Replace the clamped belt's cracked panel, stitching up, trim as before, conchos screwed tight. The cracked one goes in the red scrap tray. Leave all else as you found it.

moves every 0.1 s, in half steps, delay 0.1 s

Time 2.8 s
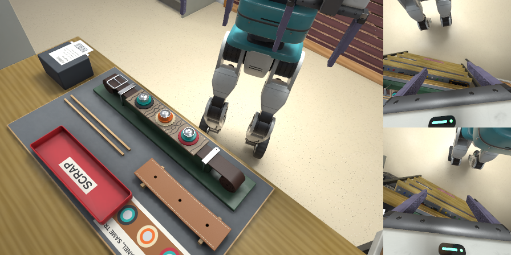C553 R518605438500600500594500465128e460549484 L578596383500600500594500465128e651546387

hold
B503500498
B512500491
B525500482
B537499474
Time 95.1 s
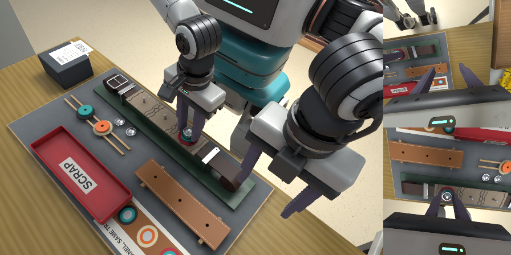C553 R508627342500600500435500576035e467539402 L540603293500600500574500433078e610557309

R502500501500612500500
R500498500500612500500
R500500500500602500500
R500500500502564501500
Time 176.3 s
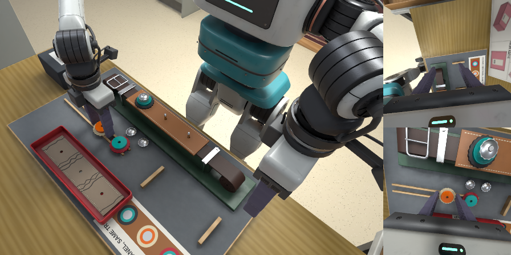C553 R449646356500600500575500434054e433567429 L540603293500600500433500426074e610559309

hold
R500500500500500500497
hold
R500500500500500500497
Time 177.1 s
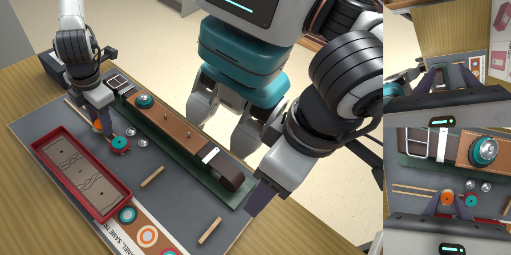C553 R449646356500600500575500434043e433567429 L540603293500600500433500426074e610559309

hold
R500500500500500500497
hold
hold
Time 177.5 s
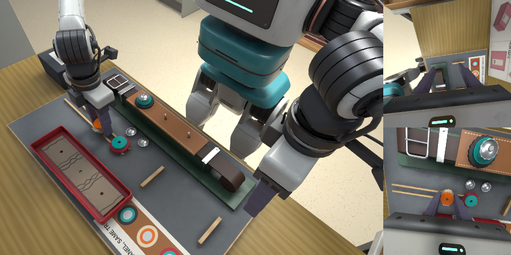C553 R449646356500600500575500434039e433567429 L540603293500600500433500426074e610559309

hold
R500484500500500500497
R500466500
R500438500
R503416502
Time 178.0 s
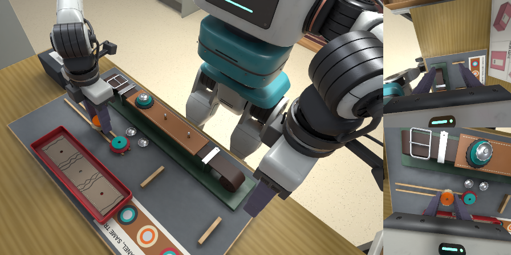C553 R449641357500600500575500434039e433565429 L540603293500600500433500426074e610559309

R521408501
R547416500e513450494
R575444499e519460481
R599476499
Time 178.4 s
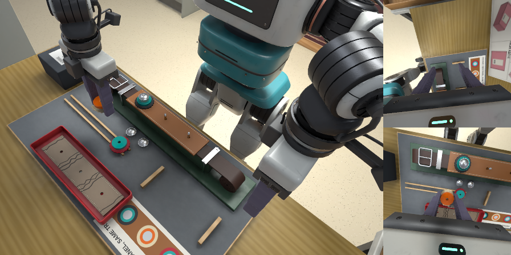C553 R455622357500600499575500434039e435556429 L540603293500600500433500426074e609559309

R608496500501502498500
R610500499
R608500500
R600500500500500500500
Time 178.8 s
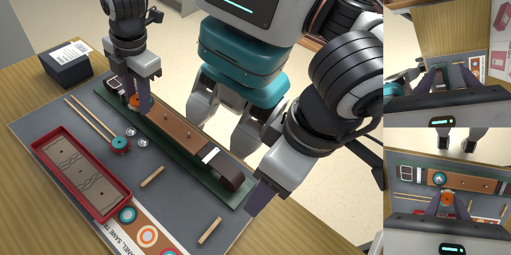C553 R479621356500600500575500433039e440553422 L540603293500600500433500426074e609560309

R570506500
R538512499
R516510500
R507506500
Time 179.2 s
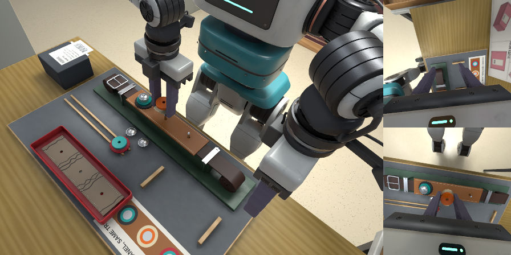C553 R492622356499600500575501433039e445552415 L540603293500600500433500426074e609560309

hold
hold
hold
R500508500
R500516500
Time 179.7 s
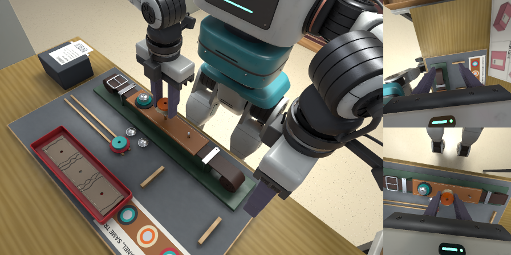C553 R493623356500600500575500433039e445552414 L540603293500600500433500426074e609560309

R500520500
R500522500
R500522500
R500522500
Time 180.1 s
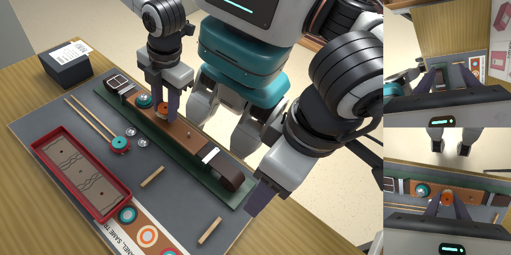C553 R493627356500600500575500433039e445554414 L540603293500600500433500426074e609560309

R500520500
R500516500
hold
R500502500
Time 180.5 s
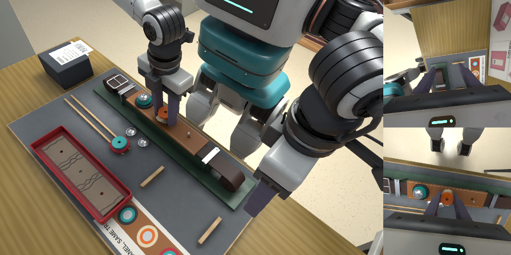C553 R493631356500600500575500433039e445557414 L540603293500600500433500426074e609560309

hold
hold
R500500500500500500526
hold
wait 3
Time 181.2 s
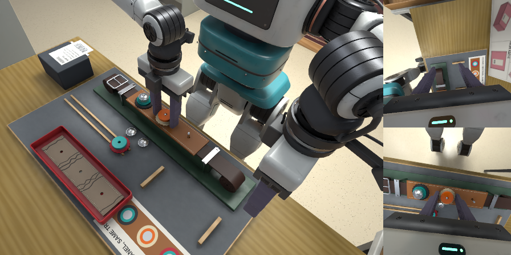C553 R493631356500600500575500433062e445557414 L540603293500600500433500426074e609560309

hold
R500492500
R500480500
R494466499500500500475e500476507
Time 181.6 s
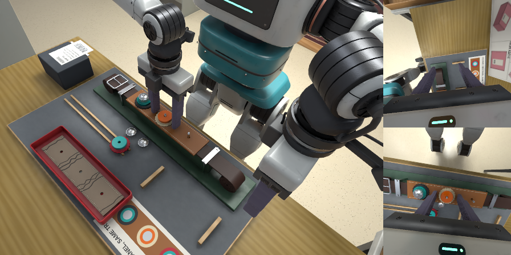C553 R493630356500600500575500433065e445556414 L540603293500600500433500426074e609560309

R485452498
R460458497
R426480495
R406506493500502500500
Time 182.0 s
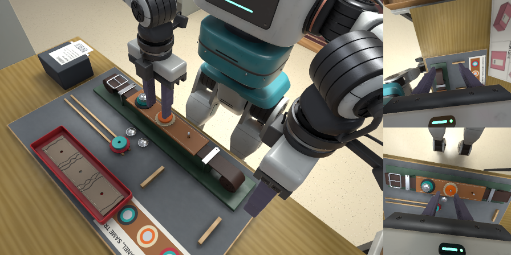C553 R486622356500600500575500434040e444552416 L540603293500600500433500426074e609559309

R407528495
R429552497
R463574496500500500500
R488574497
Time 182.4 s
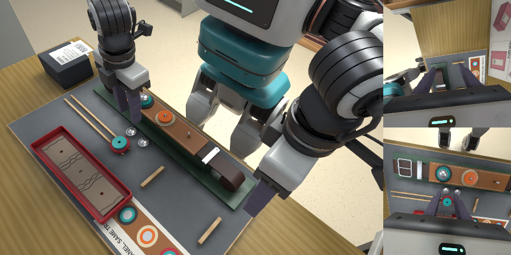C553 R469630355500600500574500433040e438557423 L540603293500600500433500426074e610560309

R498552499
R500528500
R500514500
R500506500
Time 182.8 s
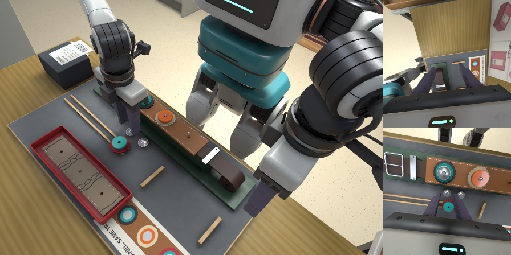C553 R468640355500600500574500433040e438563422 L540603293500600500433500426074e610559309

hold
R500500500
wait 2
R500514500
R502528501
